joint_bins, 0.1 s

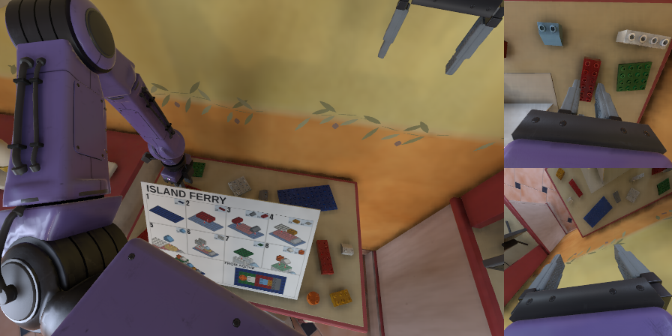R joints 139 -11 27 38 35 -126 70, 567 -40 528, 0 0 -100, 0 100 0, 94. L joints 129 29 -16 113 -17 -13 -93, 371 421 52, 0 0 -100, 99 11 0, 30. Torso joints 834. Base. Camera 114 33 738, 50 26 -82, 46 -89 0

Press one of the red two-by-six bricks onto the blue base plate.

127 128 128 127 128 127 128 255 128 128 128 128 128 128 128 80 128 128 128 128
